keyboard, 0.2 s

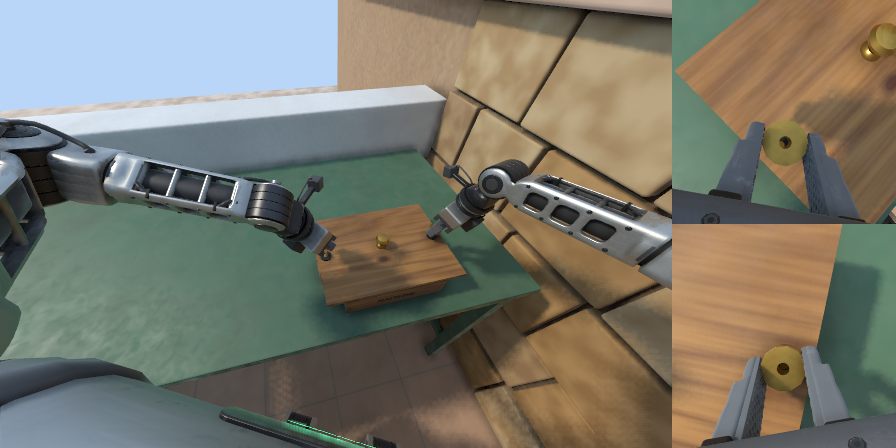R 263 446 383, -19 95 25, 80 0 60, 29. L -27 414 319, 34 87 36, 73 0 -69, 31. Base. Head 13 48. Camera 547, 0 74 67, 100 0 0

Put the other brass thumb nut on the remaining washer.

R> x29 L> f5 s1 x10
